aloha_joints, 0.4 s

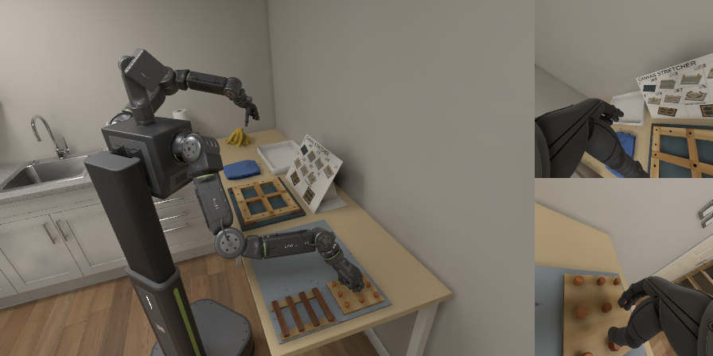R joints -27 26 53 84 10 -61 49, 150 -700 882, 0 1 -100, -1 -100 -1, 34, tips 13 16 104, 20 63 105, 5 63 105, -8 34 55, -18 33 50. L joints 122 1 -111 82 88 -69 82, 550 -95 1276, 0 1 -100, -100 0 0, 81, tips 13 10 103, 18 -89 104, 3 -90 105, -11 -90 102, -24 -88 86. Torso joints 884. Base. Camera -527 -852 1682, 73 48 -48, 50 -86 -8
[2.137, 0.020, -1.935, 1.433, 1.540, -1.199, 1.434, 1.00, 0.013, 0.010, 0.103, 0.018, -0.089, 0.104, 0.003, -0.090, 0.105, -0.011, -0.090, 0.102, -0.024, -0.088, 0.086, -0.473, 0.452, 0.930, 1.464, 0.172, -1.056, 0.850, 0.42, 0.013, 0.016, 0.104, 0.020, 0.063, 0.105, 0.005, 0.063, 0.105, -0.008, 0.034, 0.055, -0.018, 0.033, 0.050, 0.884, 0.000, 0.000, 0.000]

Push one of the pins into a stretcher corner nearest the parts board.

[2.137, 0.034, -1.937, 1.443, 1.537, -1.194, 1.433, 1.00, 0.013, 0.010, 0.103, 0.018, -0.089, 0.104, 0.003, -0.090, 0.105, -0.011, -0.090, 0.102, -0.024, -0.088, 0.086, -0.477, 0.444, 0.930, 1.482, 0.166, -1.065, 0.855, 0.43, 0.013, 0.016, 0.104, 0.020, 0.063, 0.105, 0.005, 0.063, 0.105, -0.008, 0.034, 0.056, -0.018, 0.033, 0.050, 0.884, -0.005, -0.024, -0.001]
